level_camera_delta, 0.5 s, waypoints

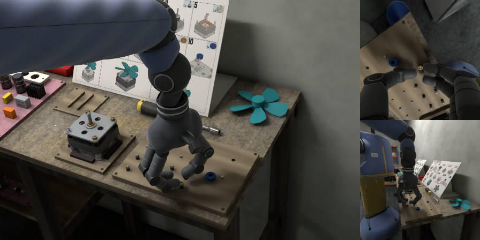R -57 749 757, -1 100 0, -88 -1 -47, 11, tips 0 -18 159, 15 16 160, -15 16 160. Camera 766, -5 62 79, 100 7 0

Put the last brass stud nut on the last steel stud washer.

R500505500500500500495t500505499i500496500m500496500
